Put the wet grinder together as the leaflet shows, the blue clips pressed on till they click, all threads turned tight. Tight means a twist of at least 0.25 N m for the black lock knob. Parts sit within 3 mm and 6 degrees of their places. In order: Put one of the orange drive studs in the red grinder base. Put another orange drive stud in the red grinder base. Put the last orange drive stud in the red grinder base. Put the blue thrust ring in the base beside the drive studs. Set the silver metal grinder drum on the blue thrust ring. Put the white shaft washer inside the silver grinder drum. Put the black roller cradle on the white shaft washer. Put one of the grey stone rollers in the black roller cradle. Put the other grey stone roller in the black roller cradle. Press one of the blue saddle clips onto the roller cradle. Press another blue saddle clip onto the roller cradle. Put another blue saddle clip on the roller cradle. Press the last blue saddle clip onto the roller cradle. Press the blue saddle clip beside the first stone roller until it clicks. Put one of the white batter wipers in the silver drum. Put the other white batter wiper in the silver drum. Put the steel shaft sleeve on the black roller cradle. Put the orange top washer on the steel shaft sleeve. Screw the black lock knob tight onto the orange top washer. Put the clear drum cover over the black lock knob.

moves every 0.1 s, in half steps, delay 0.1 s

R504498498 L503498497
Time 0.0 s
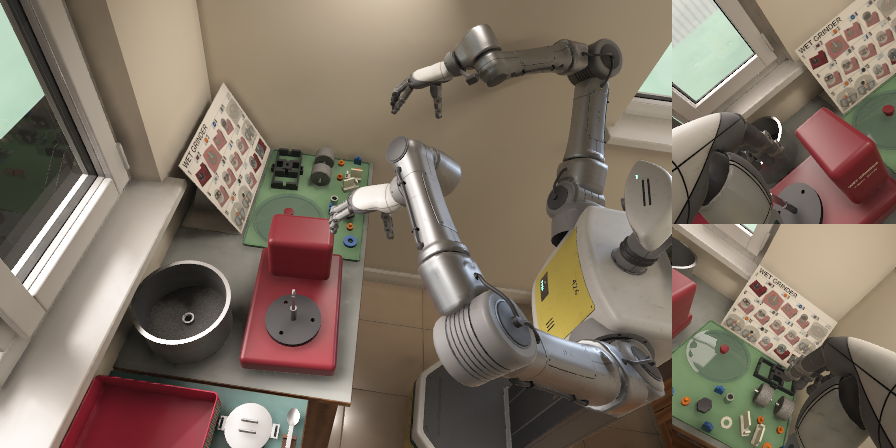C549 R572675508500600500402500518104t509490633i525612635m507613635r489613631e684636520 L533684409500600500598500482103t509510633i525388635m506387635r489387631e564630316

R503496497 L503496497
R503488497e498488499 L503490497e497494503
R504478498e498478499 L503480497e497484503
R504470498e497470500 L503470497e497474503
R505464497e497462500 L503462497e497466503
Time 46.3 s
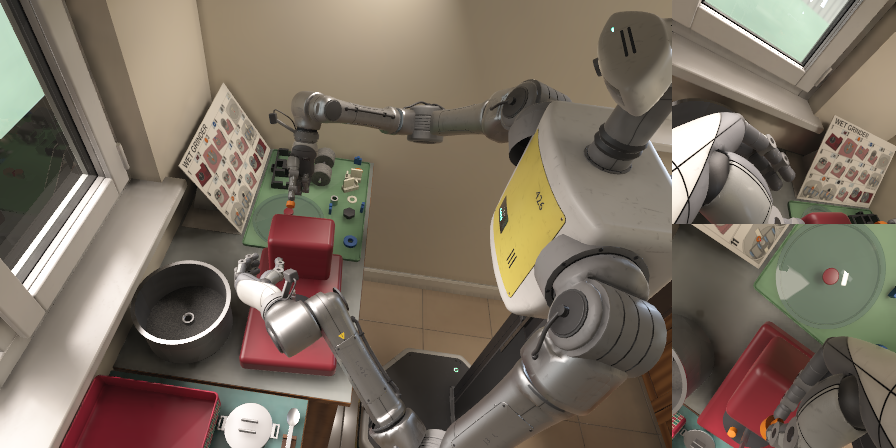C549 R489703444492528404500596528000t517541634i517562635m507549568r488547560e580683502 L479698392517535592597480490036t514475634i525423635m507423635r489423631e564707293

R464494386468504502500t501512496 L491512518527492489500
R466498398473504501500t501512496 L500512528522494492500
R474502420483502502500t501512496 L505508532514496496500
R482504442490502500500t501512496 L506504528
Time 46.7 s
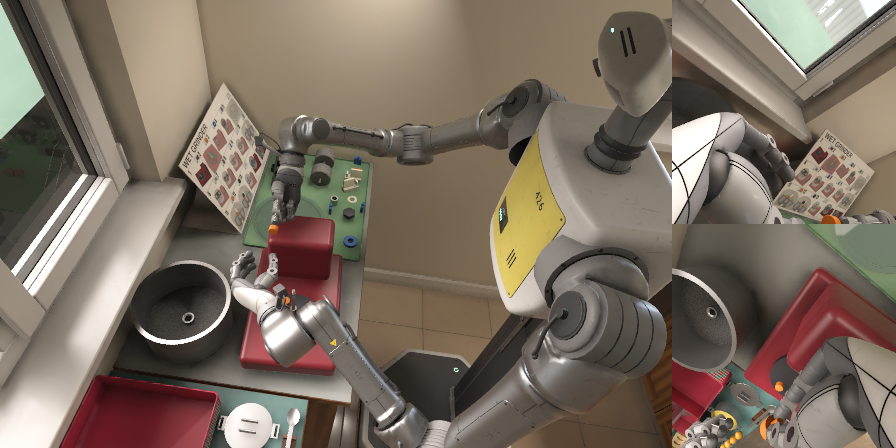C549 R481701420490505401500600505000t517541634i517562635m507549568r488547560e573691489 L477700396515514598596475489036t514475634i525423635m507423635r489423631e568710298

R492502468t501512496 L505498517
Rt501512496 L503498505
Rt501512496
Rt501512496
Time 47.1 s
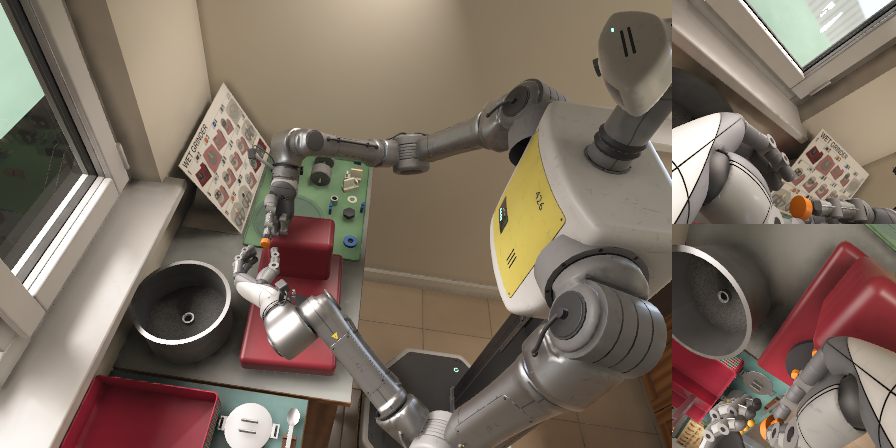C549 R479701412489500401501600500000t517541634i517562635m507549568r488547560e570693484 L477701400514512598596474490036t514475634i525423635m507423635r489423631e569711302

Rt501512496
Rt501512496
R503500500t501512496
Rt501512496
Rt501512496i502487495
R503498500t501512496
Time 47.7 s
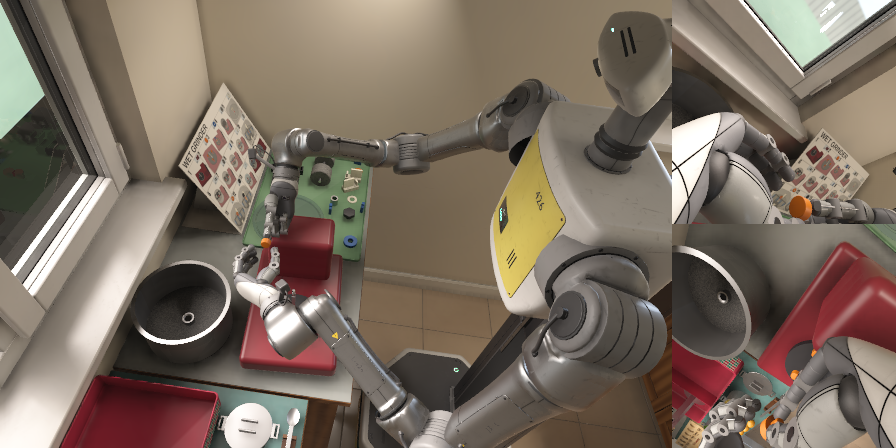C549 R479702412489501401501600501000t517541634i517562635m507549568r488547560e570693484 L477701400514512598596474490036t514475634i525423635m507423635r489423631e569711302

Rt501512496
Rt501512496
L503500505
L506502518498500499500
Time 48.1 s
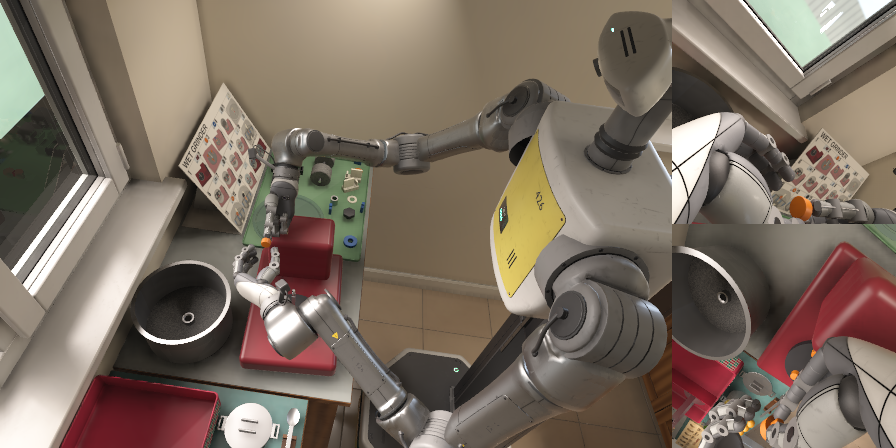C549 R479702412489501401501600501000t517541634i517561635m507549568r488547560e570693484 L477701400514512598596474490036t514475634i525423635m507423635r489423631e569711302

L508504525
L507502523
L506500518
L504498508
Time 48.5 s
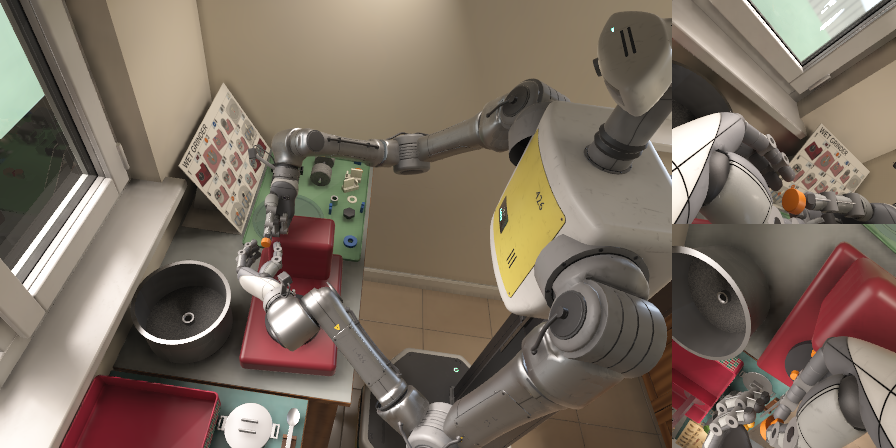C549 R479702413489501401501600501000t517541634i517561635m507549568r488547560e570693484 L478702405514512598596474490036t514475634i525423635m507423635r489423631e569711306

hold
hold
Lt501495500i500504500m500503500r500504500
Lt501492500i500507500m500507500r500507500
L501500498t502489500i500510500m500509500r500510500
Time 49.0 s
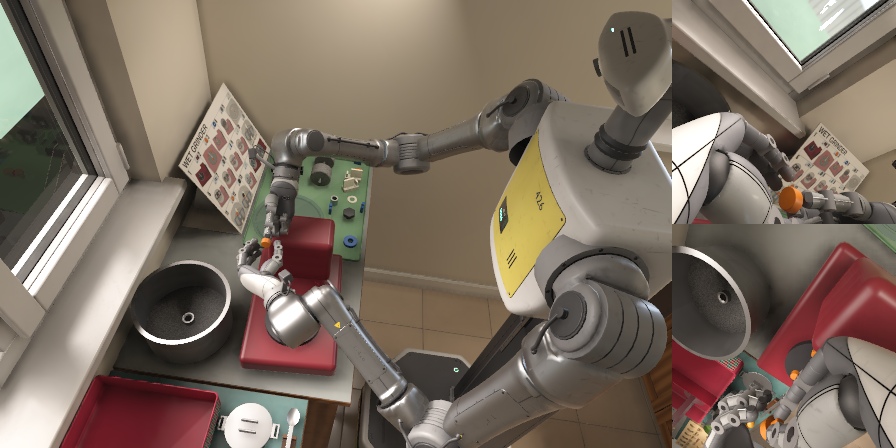C549 R479702412489501401501600501000t517541634i517561635m507549568r488547560e570693484 L478702406514512598596474490034t514474634i525424636m507424635r489424631e569712307

Lt502490500i500511500m500510500r500505500
Lt501496500i500506500m500505500r500506500
Lt500502499i500500499m500505500r500504500
Lt501494498i499505498m500500499r500506500
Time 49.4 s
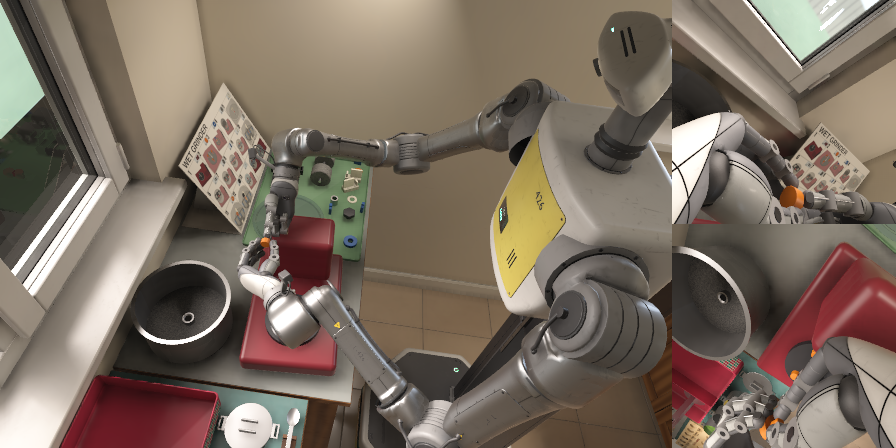C549 R479702413489501401501600501000t517541634i517561635m507549568r488547560e570693484 L478702406514512598596474490016t516466635i525433636m507435635r489433632e569712307

Lt501487497i499507498m500501499
Lt501487497
Lt501489497
Lt501490497i499508497
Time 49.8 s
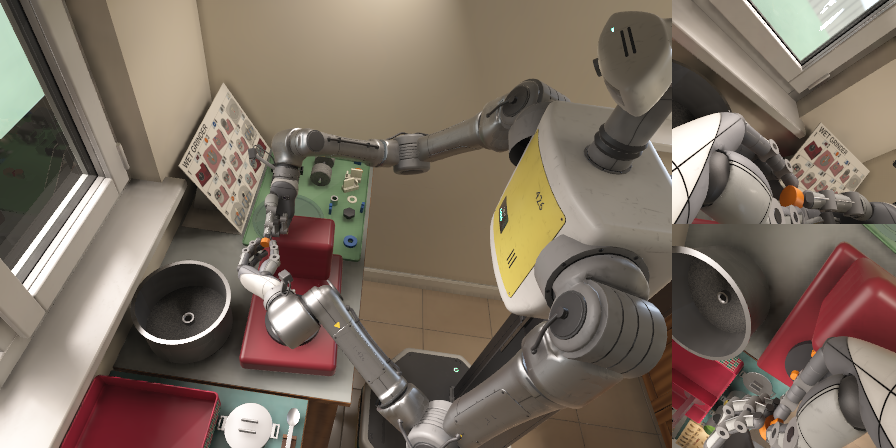C549 R479702413489501401500600501000t517541634i517561635m507549568r488547560e570693484 L478702406514512598596474490014t516465634i525433636m507435635r489439632e569712307

Lt501491497
Lt501491497
hold
Rt501509497i502491497 Lt501490497i499507498
Rt500503499i500497499
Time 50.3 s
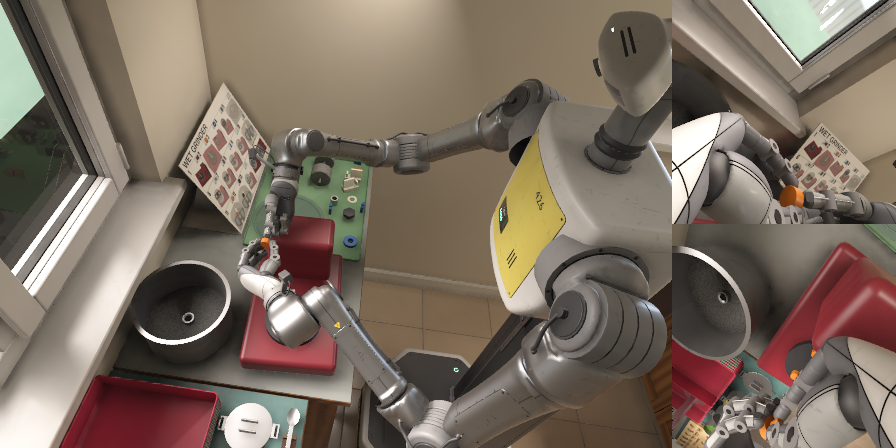C549 R479702412489501401500600501000t517541634i517561635m507549568r488547560e570693484 L478702406514512598596474490014t516465634i525434635m507435635r489439632e569712307

R503498500t500499500i500501500
R503498505
R505498517t500499500i500501500 L503496497
R507498539500500503500 L504496485
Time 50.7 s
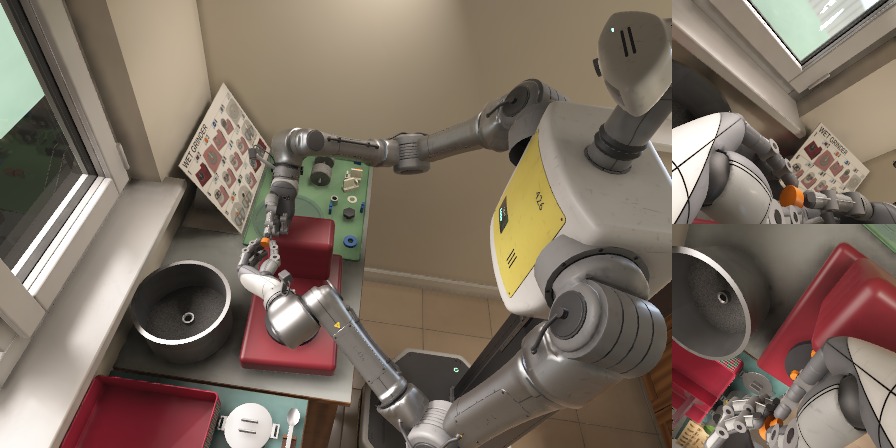C549 R479702413489501401501600501001t517539634i517563635m507549568r488547560e570693484 L478702406514512598596474490014t516465634i525433636m507435635r489439632e569712307

R509498556502498504500t499496500i499503500m500500502r500499502 L509496473497502503500t501490498i499508498
R508498558511492514500t499493500i499507500m500498504r501497506 L526496467491510511500
R502496548520486526500t498490500i499510500m500498508r501497507 L545496470484520520500e486480425
R500494541525482533500m500499504r500498507 L555498470477526528500t501489497i499509497m499502499e478472416
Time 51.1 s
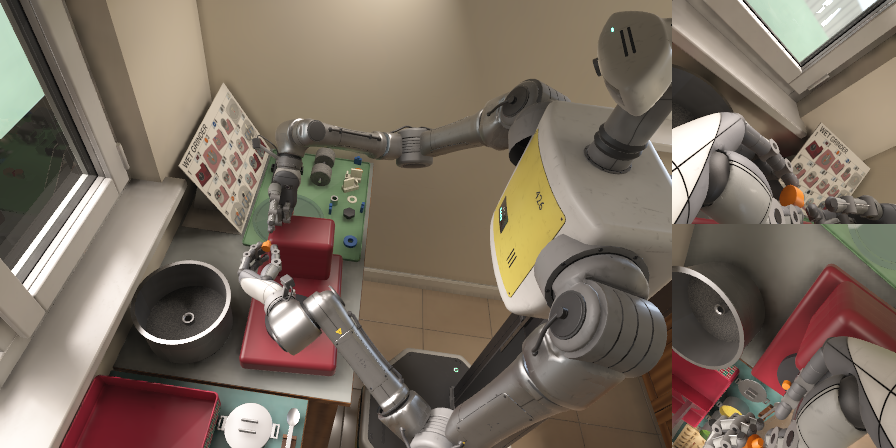C549 R480702423491503400496600504005t516535634i517566635m507548570r489545563e573691489 L480702402516516597596477488014t516465634i525433636m507435635r489439632e570711302

R500496536527480537500m500500502r500499505 L557502471474530533500t501488496i499510497
R499496533527480537500m500500502 L556506476472532534500t501487496i498511497m500503499
R500496536527482537500r500500502 L558510480472532534500t501486495
R500496536525482536500m499500502 L559514481471532533500t501486496i498512496
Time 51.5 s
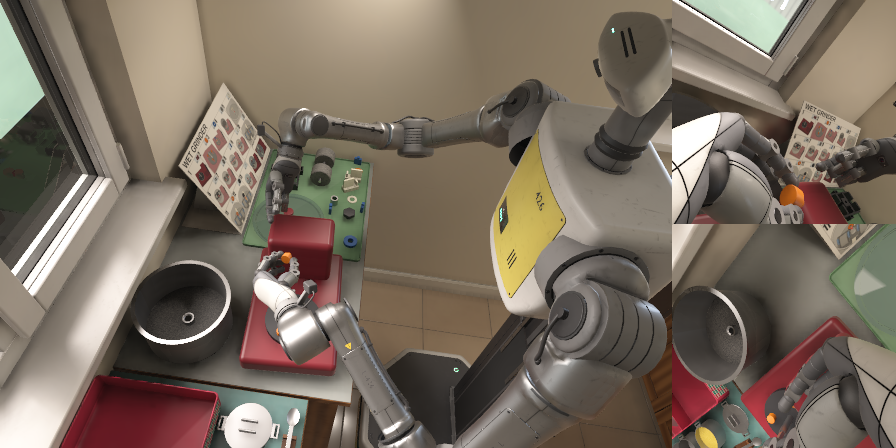C549 R480702432502521402469593519016t515528634i516574635m507547575r489543570e574687495 L492703396528538588596494472013t516464634i526433636m506436635r489439632e566705285

R501498534526482534500m499500502 L558518482471532533500t501487496
R500498531528482535500m500500502 L555522483472532534500t501487496
R499498533527482537500m500500502 L554526484472532534500t501486496
R499498533525482536500m500500502 L553528486471532533500t501486496
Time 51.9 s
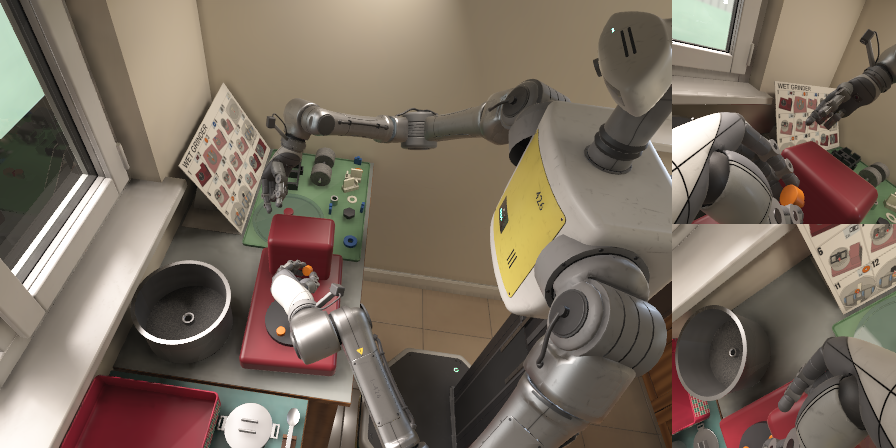C549 R480703440507541409443577530016t515528634i516574635m507547578r489543571e576684500 L504708391534562571587509451013t516464634i526433636m507436635r489439632e562698275

R499498533525482536500m500501502 L551534487472530531500t501486496
R499498533527482537500 L549540491472530531500t501486496
R501498534527482537500 L545542492472532534500t501486496
R502500532525482536500 L538548495472532534500t501486495
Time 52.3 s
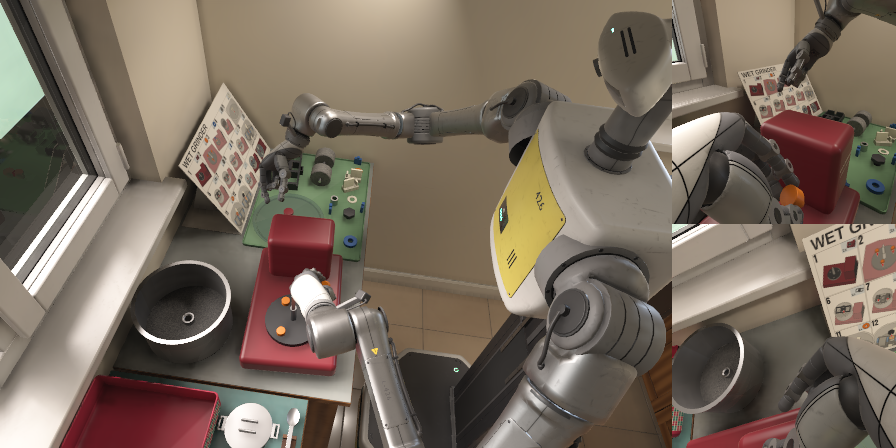C549 R479704447505559419422552533017t515528634i516574635m507547580r489543571e581682504 L514717388529582548571515431013t516464634i526433636m507436635r489439632e560694270

R500502531525482536500 L529554495471530533500t501486495
R500500531527482537500 L517556498471530533500t501486496
R502500532528482535500 L503556503471530533500t501486496
R502500532526482534500 L488554506472530531500t501486496m500501499
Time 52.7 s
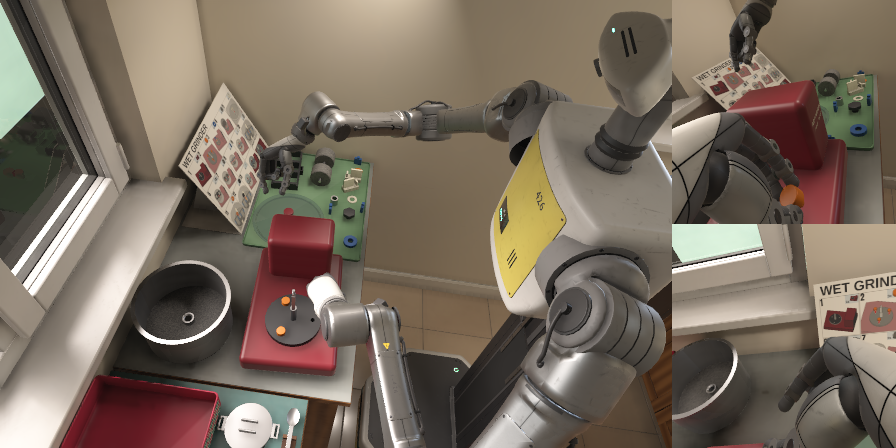C549 R478705455498574432407523529017t515528634i516574635m507547580r489543571e587682507 L519728386515596524549514414013t516464634i526433636m507436635r489439632e556693271

R502500530524482534500 L474550507474530533500t501486496
R503500528522484533500 L461542507475528531500t501486496
R504502527519486528500 L457536506479524526500t501486496
R502502522515490520500 L468534505486514517500t501486496
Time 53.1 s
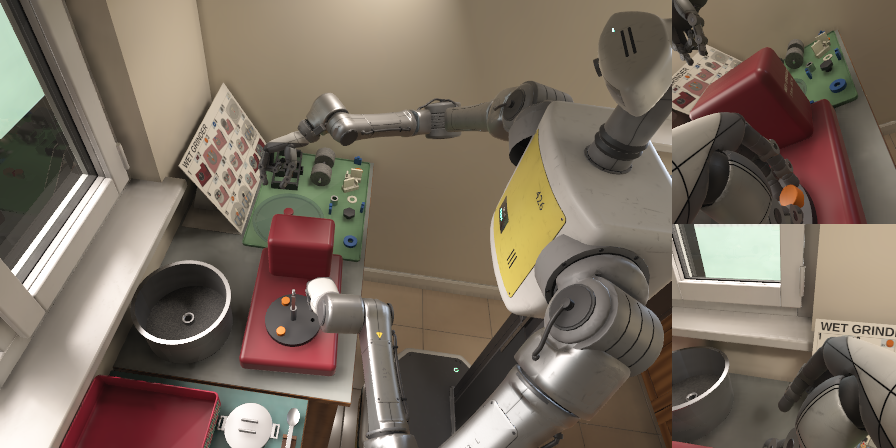C549 R478705462486583446402495518017t515528634i516574635m507547580r489543571e594681509 L513740387495600503527505404013t516464634i526433636m507436634r489439632e547691277

R502500520511492514500 L483534502494506508500t501486496
R504498511505496509500 L496522499t501486496
R503498503 Lt501486496
R503498497500500500500 Lt501486496
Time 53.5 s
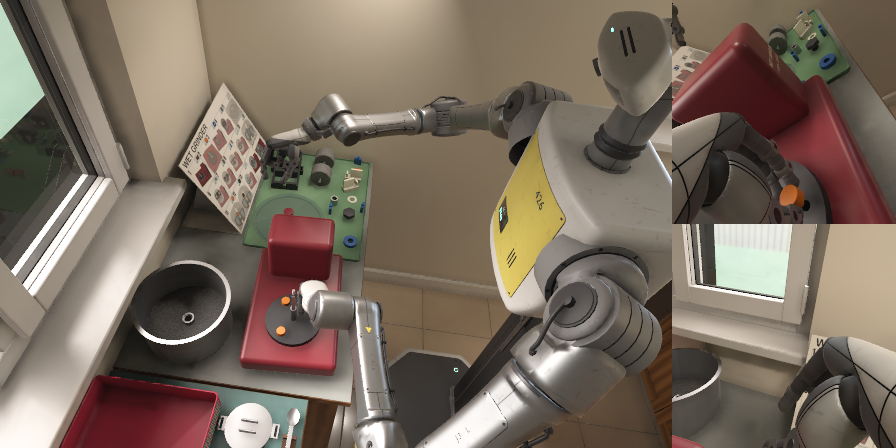C549 R478706467479585452402482511017t515528634i516574635m507547580r489543571e598680511 L508746388487599497520500402013t516464634i526433636m507436634r489439632e544690281

Lt501486496
Lt501486496
R501498498 L503504497506500499500t501486496
L501508496508500499500t501486496m500501500
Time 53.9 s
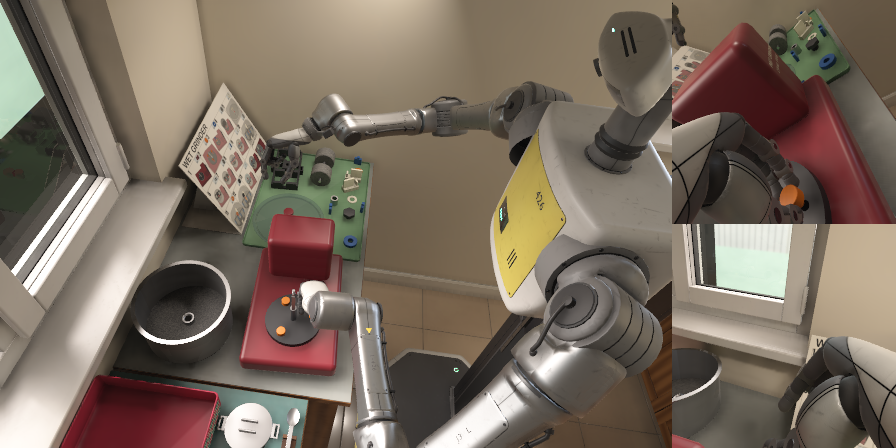C549 R478706467479585452402482511017t515528634i516574635m507547580r489543571e598680511 L508746388488599497520500402013t516464634i526433636m507436634r489439632e544690281

L501510493508500499500t501486496
L499508494t501486496
L501510496t501487496
L503510500t501487496i497512496
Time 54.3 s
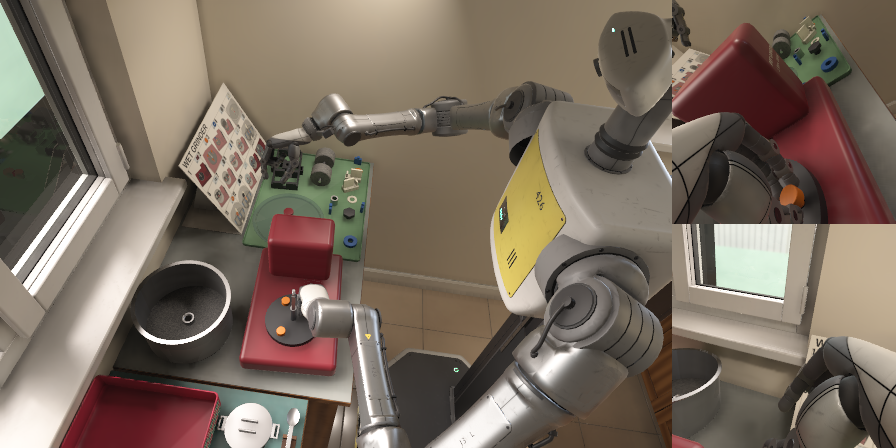C549 R478706467479585452402483511017t515528634i516574635m507547580r489543571e598680511 L508748387488599502520505402013t516464634i526433636m507435635r489439632e547691279

L503508500t501487496
Lt501487496
Lt501487496
Lt501486496
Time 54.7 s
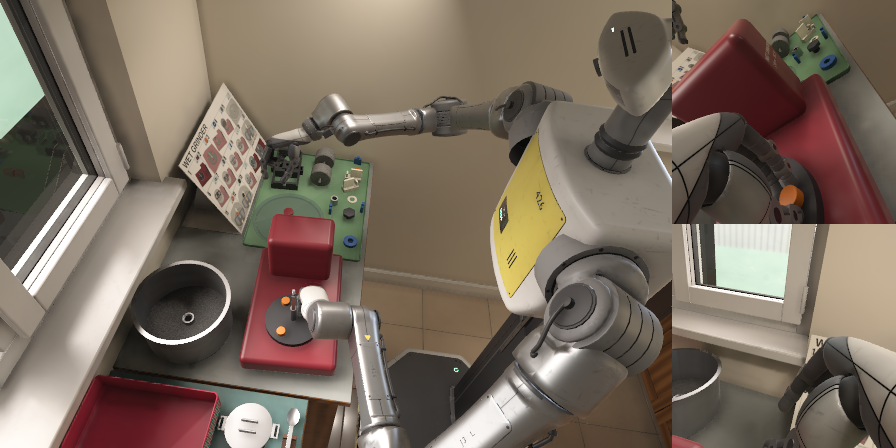C549 R478706467479585452402483511017t515528634i516574635m507547580r489543571e598680511 L508750387488599502520505402013t516464634i524433636m507435635r489439632e547692280

Rt500499500i500501500 Lt501488497i499511497
R510506498500502500500t499495500i500504500 Lt500495499i500505499
R521516496500506500500t499492500i500507500 Lt500501500i499500500m500499500
R534526496500514497500t498490500i500510500 Li499500500r500499500
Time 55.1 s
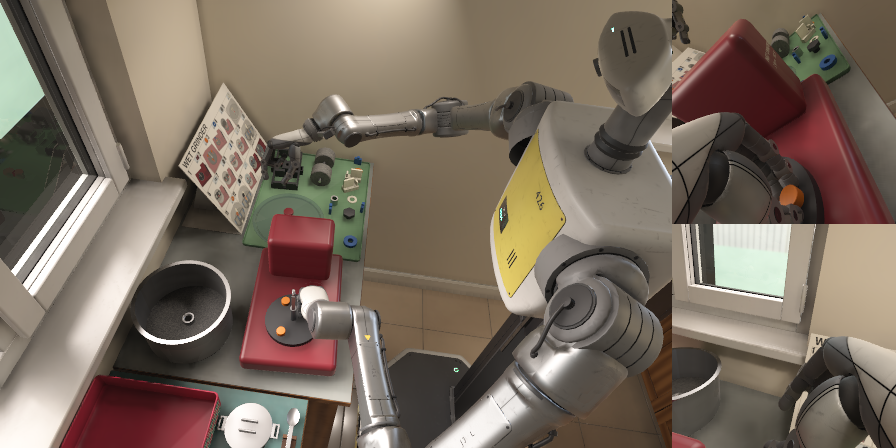C549 R479707467479585452402483512021t514525634i516577635m507547580r489543571e599680511 L508750387488599502520505402014t516464634i525432636m507435635r489439632e547692280

R544532497500520497500t499492500 Lt500501500i499499500m500499500r500498500
R552538496500528497500 Lt500501500m500499500r500498500
R558544495499532494500 Lt500502500i500498499m500497500r500497500
R561546495498536493500 L501490498t499507500i500495499m500493500r500493500
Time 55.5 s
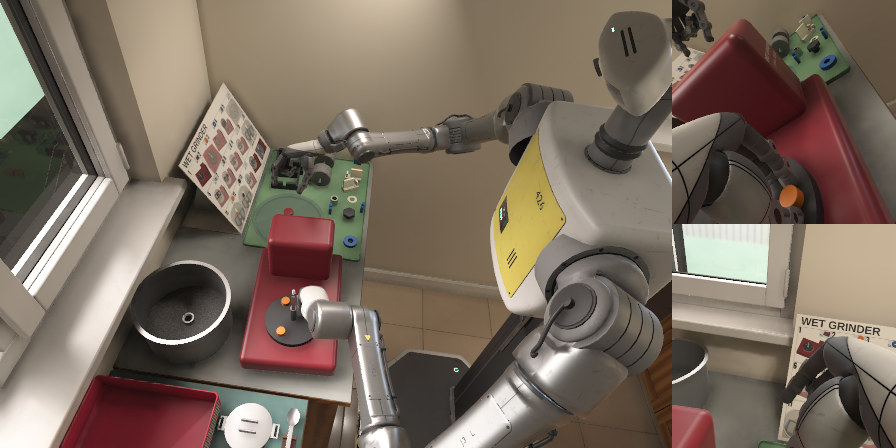C549 R488715467473586456405485528034t513516634i516585635m507547580r489543571e609689504 L508750387488599502520505402017t516466634i524431637m507434635r489437632e547692280

R562546496499538494500 L503476497t499509499i501494499m500492500r500491500
R565548496499538494500 L518460494502498501500t499506500i501496500m500495501r500491500
R566548494499538494500 L541450487503492500500t500501500i501499500
R566548494499538492500 L557444461503480500500i500501500
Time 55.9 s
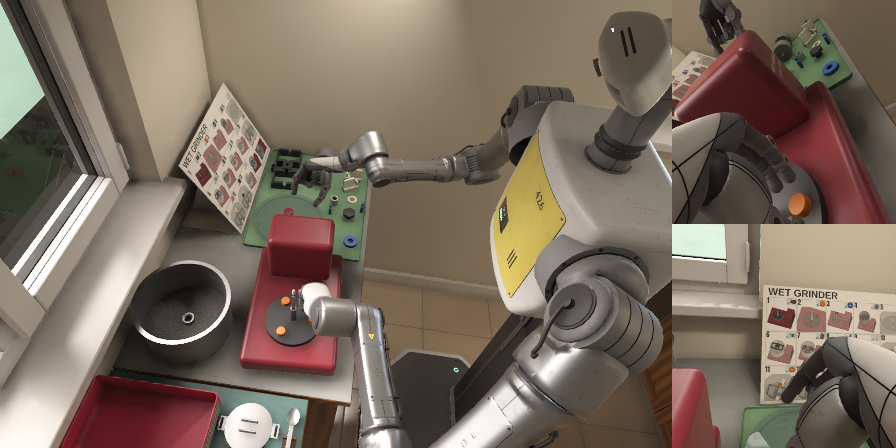C549 R500725468466586463415490552035t513516634i516585635m507547580r489543571e623702488 L510744387488599503522505402032t515474634i525425636m507426635r489427632e547691278

R566550494499538492500 L555440432506470499500
R563550495501538493500 L519448407507464501500
R563550495501540493500 L470458396508460499500
R561552495499540494500 L430470399507460498500
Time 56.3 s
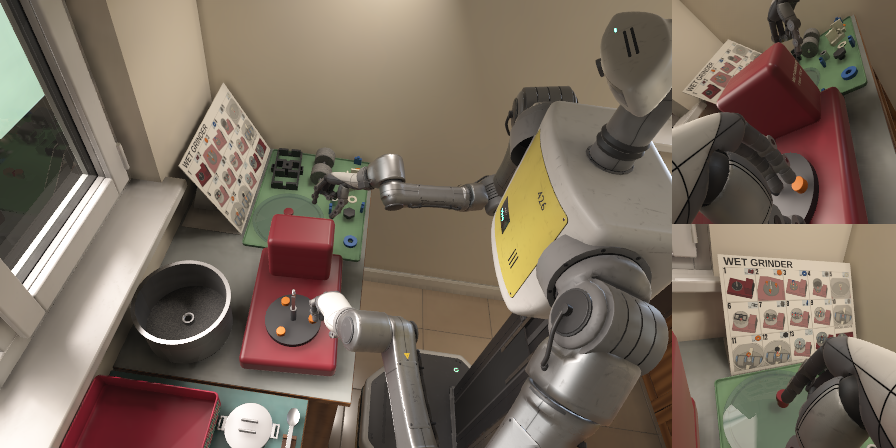C549 R514735468461588472433494574035t513516634i516585635m507547580r489543571e636710468 L517733372487599505542510410030t515473634i525426635m507426636r489426632e561693267

R559554497498538493500e541508417 L408478407506460499500
R559556497499538492500e538498453 L397480417507460501500
R558556498499538492500e533494475 L393480426507460501500
R555558498499536494500e526494487 L391480435506462502500
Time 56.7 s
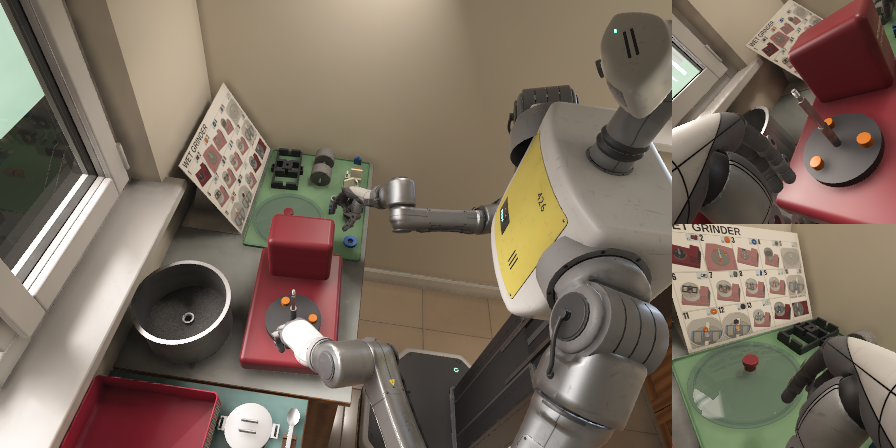C549 R526746467460590483456498590035t513516634i516585635m507547580r489543571e645712451 L497728353487599507566514426030t515473634i525426635m507426636r489426632e566687257

R548558498499534494500e517494498 L386482441506462502500
R537556499499528494500e508496509 L389484449504462501500
R524552499498518496500e500500503 L397484458504466501500
R514544501498510499500e498502496 L416486471504476501500
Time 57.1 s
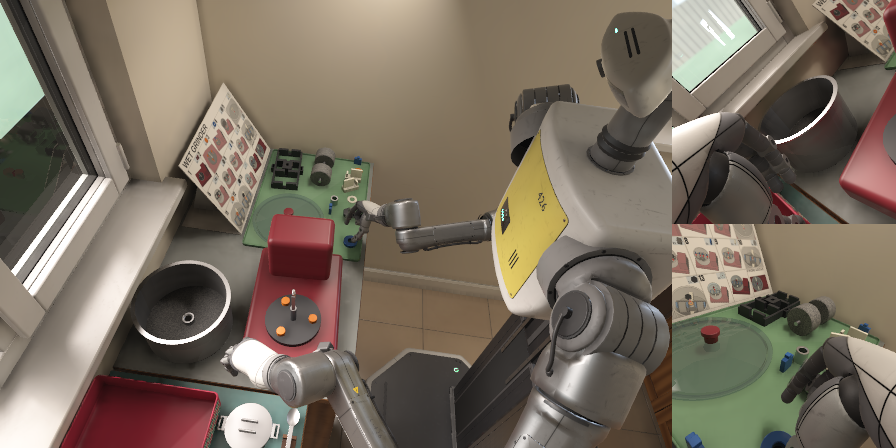C549 R535758467460591491477499597035t513516634i516585635m507547580r489543571e649711450 L474725341486599507584516447030t515473634i525426635m507426636r489426632e562686258

R507532501 L439488479503484503500
R503518500 L466492491500492503500
hold
hold
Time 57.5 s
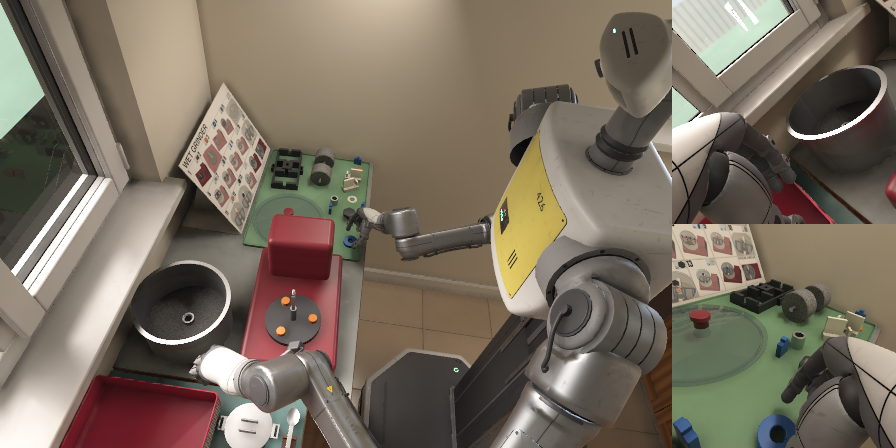C549 R536764467460591492480500598035t513516634i516585635m507547580r489543571e649711449 L463723337485599508588517456030t515473634i525426635m507426636r489426632e557686261

L502498501
hold
R502500501
hold
R500500503 L503498503
hold
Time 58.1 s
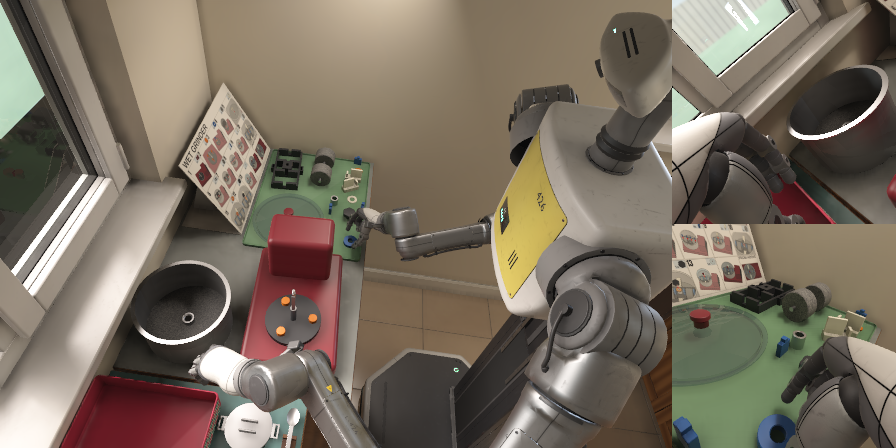C549 R536764467460591492480500598035t513516634i516585635m507547580r489543571e649711449 L463723337484598508588518456030t515473634i525426635m507426636r489426632e557686262

hold
hold
R504510501
R507522501
R506524502
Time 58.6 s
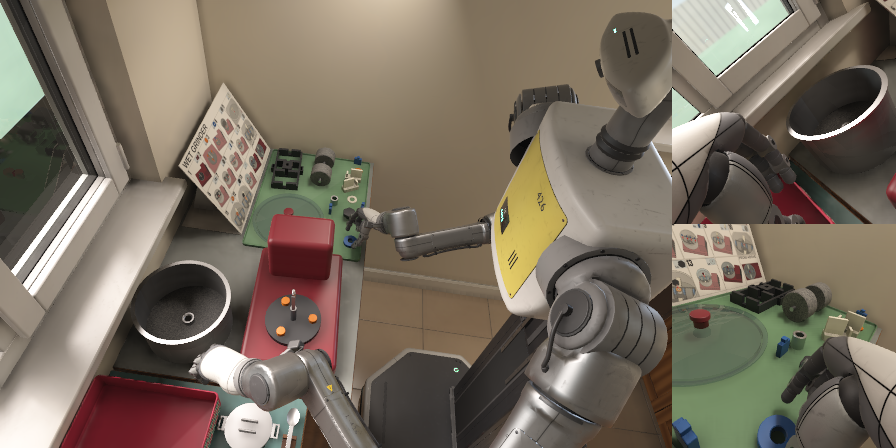C549 R536765467460591492480500598035t513516634i516585635m507547580r489543571e649711449 L463723338484598508588518456030t515473634i525426635m507426636r489426632e557686262

R503520503
hold
hold
R502504501
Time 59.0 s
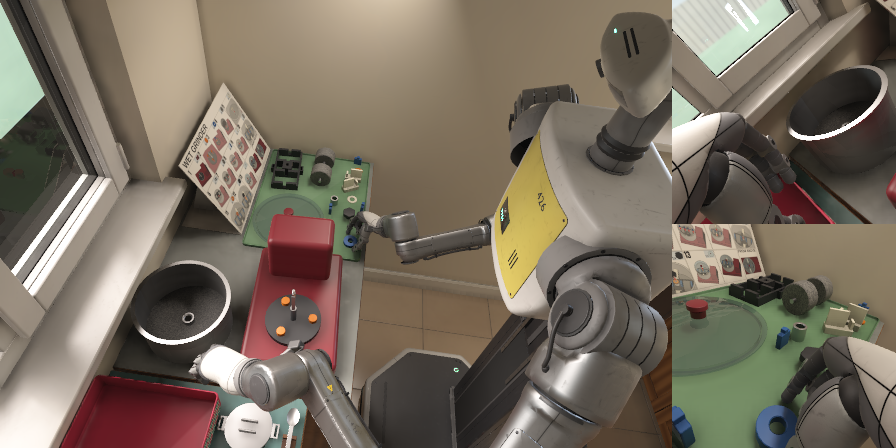C549 R537769468460591492480500598034t513516634i516585635m507547580r489543571e649711449 L463723338484598508588518456030t515473634i525426635m507426636r489426632e557686262

hold
Rt501503500i500498500
Rt501506500i500495500
Rt502510500i500492500
Rt502511500
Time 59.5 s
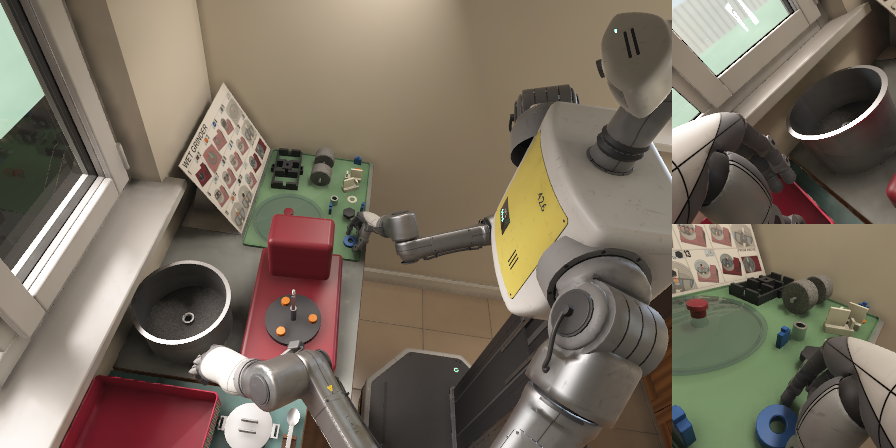C549 R537769467460591491480500598031t513517634i516582635m507547580r489543571e649711449 L463723338484598508588518456030t515473634i525426635m507426636r489426632e557686262

Ri500495500
Rt500499500i500499500
R500502503t500506499i501492499m500500499r500500499
R502490501t501514497i502485496m500500496r500500497
R504472501t501520495i502480495
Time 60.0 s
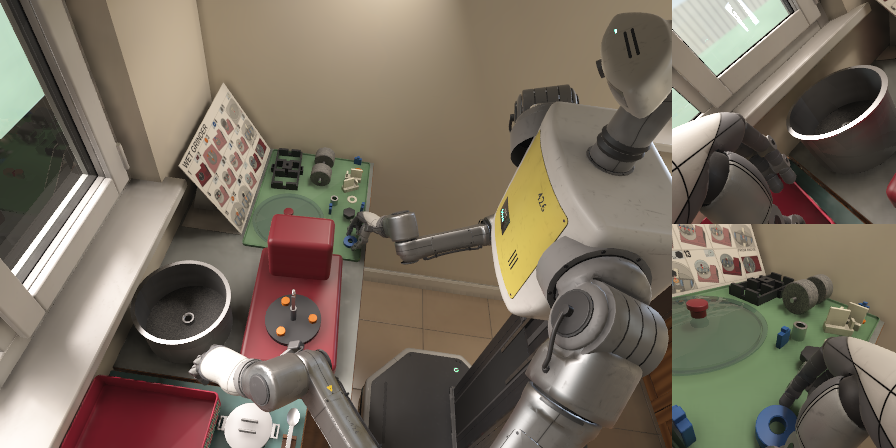C549 R537769467460591491480500598025t514522634i517578636m507547580r489543571e649711449 L463723338484598508588518456030t515473634i525426635m507426636r489426632e557686262

R521446496501498498500t501517496i501485496m500500497r500500497e524490509 L502496501
R538426487500492500500t500510498i500491498m500500497r500500497e541480515
R547408471500486500500t500508499i501492499m500500497r500500497e553474514
R544398456500480500500t500511498i501490498m500500497r500500497e551474513
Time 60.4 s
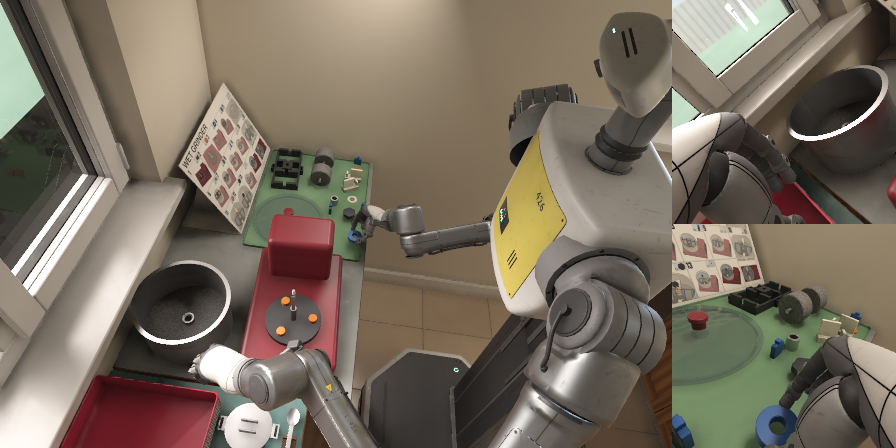C549 R540759466461591491477500597023t514523634i516576635m507548575r489543567e654709450 L463723338484598508588517456030t515473634i525426635m507426636r489426632e557686262

R532398435500476500500t501513497i502487497m500500497r500501497e533482506
R516402423500474500500t501515497i502485497m500500497r500501497e513494500
R499410412500474500500t501517496i502484496m500500497r500501497e488510490
R486418406499476502500t501519496i502482495m500500497r500501498e464522481
